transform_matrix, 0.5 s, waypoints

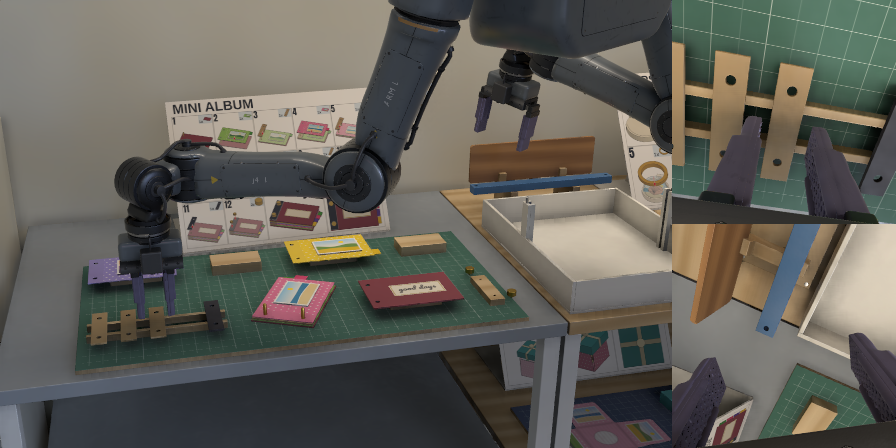R 278 -262 192, 18 0 -98, -98 0 -18, 94. L 395 500 48, 0 0 -100, -54 -84 0, 35. Base. Camera -705 1205 702, 65 -66 -37, -71 -70 -1
right matrix: -0.002 -0.984 0.178 0.278 -1.000 0.002 0.004 -0.262 -0.004 -0.178 -0.984 0.192; gripper: 0.094
left matrix: 0.843 -0.538 0.001 0.395 -0.538 -0.843 -0.002 0.500 0.002 0.001 -1.000 0.048; gripper: 0.035
base: 0.000 0.000 0.000

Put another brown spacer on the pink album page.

right matrix: -0.002 -0.984 0.177 0.278 -1.000 0.002 0.003 -0.262 -0.004 -0.177 -0.984 0.193
left matrix: 0.842 -0.539 0.003 0.396 -0.539 -0.842 -0.001 0.500 0.003 0.000 -1.000 0.033; gripper: 0.017
